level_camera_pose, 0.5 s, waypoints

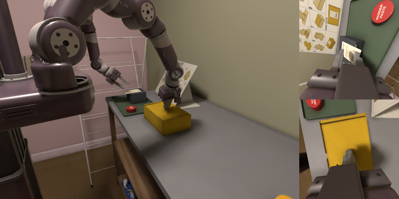R 76 327 826, -12 90 41, 91 -7 41, 0. L -171 287 1132, 70 68 21, -64 73 -24, 34. Base. Camera 1272, -1 33 95, 100 3 0
R519582457488590541591493541000 L457572533570568521436573476034 B500500500

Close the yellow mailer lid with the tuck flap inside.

R518583457488590541591494541003 L440575537588546512454589493034
